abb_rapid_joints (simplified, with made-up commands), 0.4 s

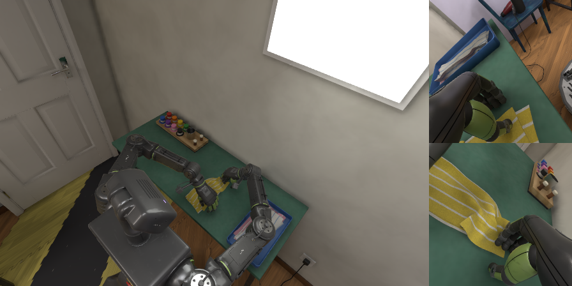R joints 75 8 -80 53 104 -62 -55, 556 53 15, 0 2 -100, -1 100 2, 30, tips 15 24 125, 21 69 125, 4 69 125, -13 70 122, -28 72 109. L joints 78 43 -94 115 88 -48 -21, 371 49 16, 1 2 -100, -2 100 2, 28, tips 14 -26 125, 21 -68 126, 4 -68 126, -12 -69 122, -28 -71 109. Torso joints 333. Base. Camera -64 -327 1076, 54 43 -72, 66 -75 5
T_ROB_R: MoveAbsJ [75.0,8.0,-80.5,52.8,104.0,-62.1,-54.8], v10, fine, tool0;
T_ROB_R: g_MoveTo 30.0;
T_ROB_R: Set_thumb [14.7,24.2,124.6];
T_ROB_R: Set_index [21.1,69.0,125.2];
T_ROB_R: Set_middle [3.9,69.4,125.3];
T_ROB_R: Set_ring [-12.6,69.7,121.8];
T_ROB_R: Set_little [-27.6,72.0,109.4];
T_ROB_L: MoveAbsJ [77.7,43.2,-94.2,115.3,87.9,-48.0,-21.1], v10, fine, tool0;
T_ROB_L: g_MoveTo 27.6;
T_ROB_L: Set_thumb [14.1,-25.8,124.7];
T_ROB_L: Set_index [20.9,-68.3,125.8];
T_ROB_L: Set_middle [3.9,-68.5,125.5];
T_ROB_L: Set_ring [-12.0,-69.1,122.0];
T_ROB_L: Set_little [-27.8,-70.7,109.0];
Set_torso [332.6];
Set_base [0.0,0.0,0.0];

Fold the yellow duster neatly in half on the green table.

T_ROB_R: MoveAbsJ [74.7,8.1,-80.5,52.7,104.0,-62.0,-55.1], v10, fine, tool0;
T_ROB_R: g_MoveTo 35.8;
T_ROB_R: Set_thumb [15.8,21.9,124.0];
T_ROB_R: Set_index [21.2,73.0,125.9];
T_ROB_R: Set_middle [4.0,72.4,125.4];
T_ROB_R: Set_ring [-12.6,71.7,121.8];
T_ROB_R: Set_little [-27.6,74.0,109.4];
T_ROB_L: MoveAbsJ [77.5,42.9,-94.3,115.0,87.7,-47.8,-21.1], v10, fine, tool0;
T_ROB_L: g_MoveTo 29.8;
T_ROB_L: Set_thumb [16.4,-23.7,124.5];
T_ROB_L: Set_index [20.9,-68.5,125.8];
T_ROB_L: Set_middle [3.9,-68.7,125.6];
T_ROB_L: Set_ring [-12.1,-69.1,122.0];
T_ROB_L: Set_little [-27.7,-70.5,109.0];
